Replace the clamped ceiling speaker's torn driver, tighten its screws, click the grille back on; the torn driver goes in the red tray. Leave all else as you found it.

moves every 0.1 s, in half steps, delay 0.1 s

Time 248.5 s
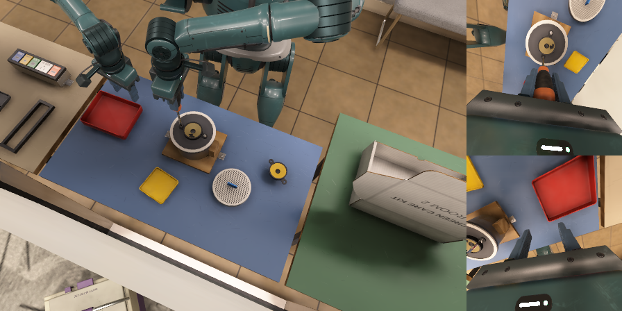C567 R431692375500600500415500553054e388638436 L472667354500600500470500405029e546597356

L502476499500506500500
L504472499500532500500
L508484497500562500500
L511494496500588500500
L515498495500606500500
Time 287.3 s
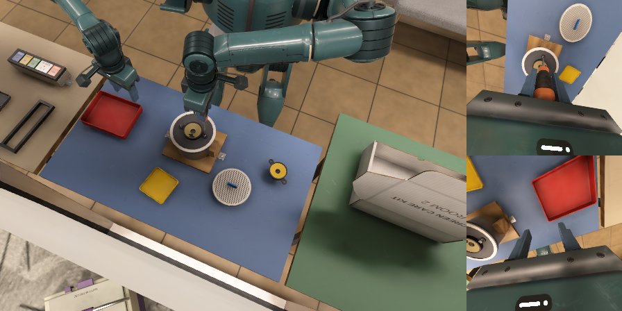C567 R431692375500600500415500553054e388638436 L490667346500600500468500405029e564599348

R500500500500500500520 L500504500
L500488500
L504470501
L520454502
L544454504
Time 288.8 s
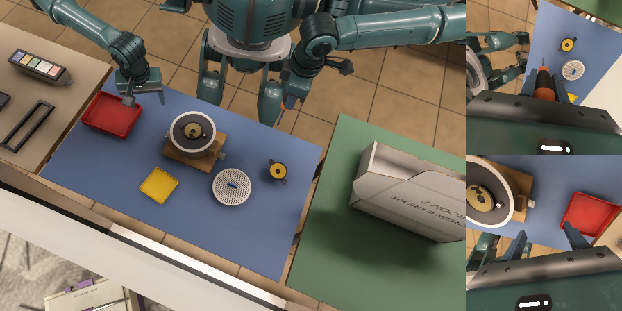C567 R449690365500600500402500479074e390637414 L547659352499600500468500405029e619599360

R580500460500412500500e541494404 L627502512
R581506460500414500500 L624502511499500498500
R585520459500420500500 L620502510
R583532459499430498500 L611500511
R567534467499450498500 L587500508
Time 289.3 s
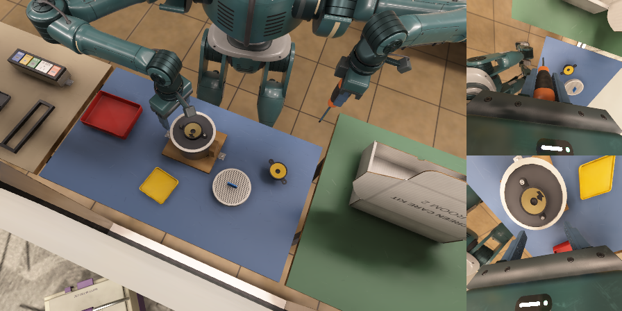C567 R471692355499600500444500417074e401638389 L579659355499600500467499405029e645618381

R545526476499470498500 L556500504
R521516489500486500500 L528500501
hold
hold
hold
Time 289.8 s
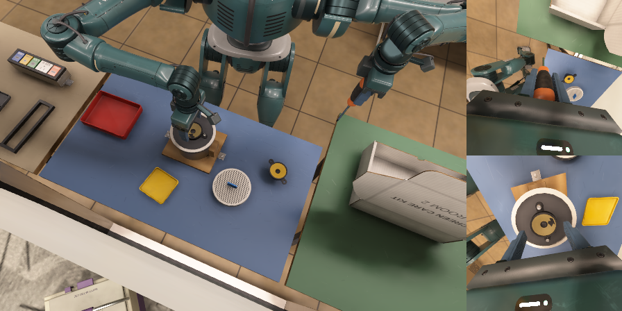C567 R479697351500600500461500408074e410641379 L589659356500600500467500405029e652628391

hold
R503510497
R507520496
R508524497
R504522499
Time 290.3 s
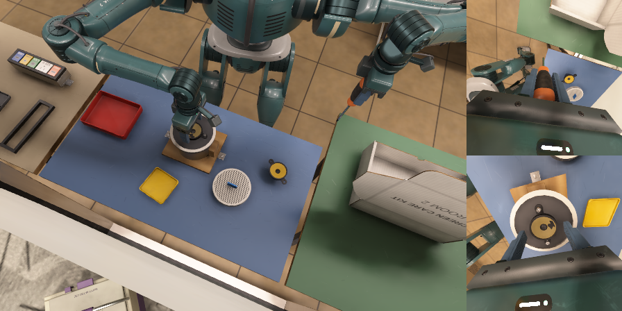C567 R480699350500600500461500408074e410642378 L589659356500600500468500405029e652628390

R500514500
R500506500
hold
R500500500500498500496
hold
hold
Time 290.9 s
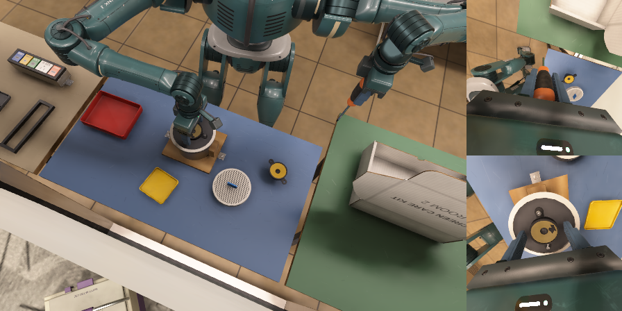C567 R480702350500600500461500408074e411643378 L589659356500600500468500405029e652628390

R500500500500500500496
hold
R500500500500500500496
hold
R500500500500500500496
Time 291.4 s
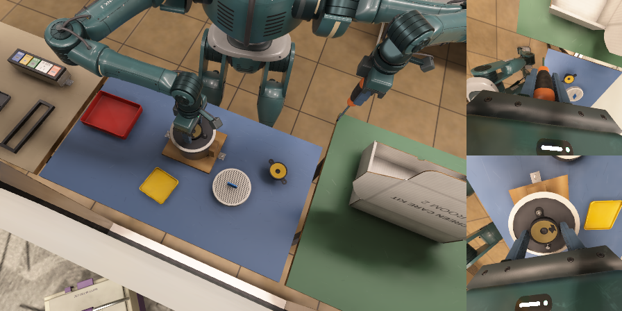C567 R480702350500600500462500408062e411643378 L589659356500600500468500405029e652628390

hold
R500500500500500500496
hold
R500500500500500500496
R500498500
R500494500
R500486500
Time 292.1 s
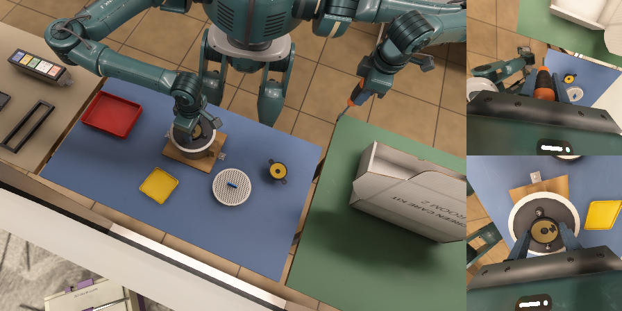C567 R480702350500600500462500408058e411643378 L589659356500600500468500405029e652628390

R500482500
R500484500
R500488500
R500494500
hold
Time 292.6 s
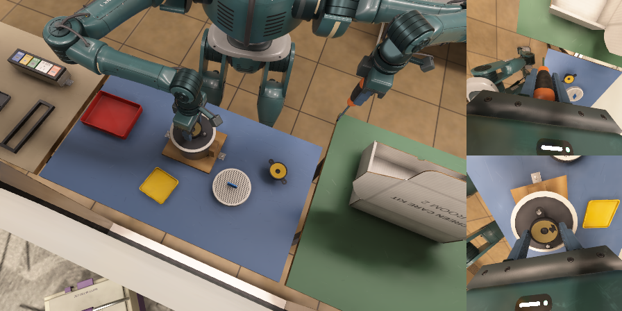C567 R480699350500600500462500408058e411642378 L589659356500600500468500405029e652628390

hold
R500478500
R498456501
R489442504
R474444511
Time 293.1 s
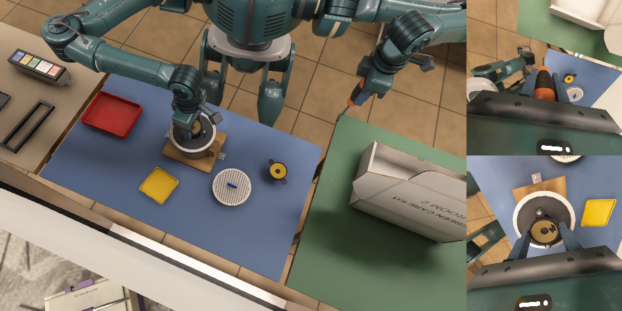C567 R480694350500600500462500408058e411640378 L589659356500600500468500405029e652628390

R444462523
R417486535e440490577
R400500542e429494602
R399504545
R401512544
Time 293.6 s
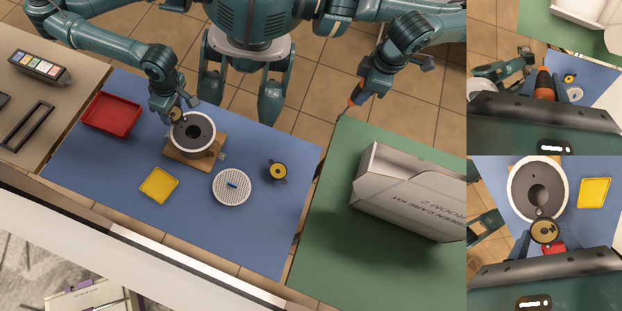C567 R464687357500600500462500408058e399636393 L589659356500600500468500405029e652628391

R404520541
R406530540
R408536540500498500500
R408540540
R409542537
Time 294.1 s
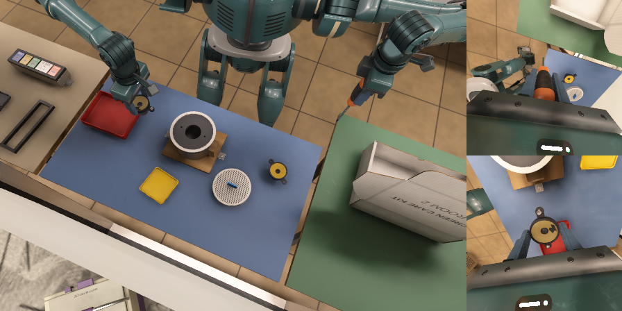C567 R439693367500600500462500407058e388638423 L589659356500600500468500405029e652628391

R411548536
R420552533
R443548526
R467540515
R485522505
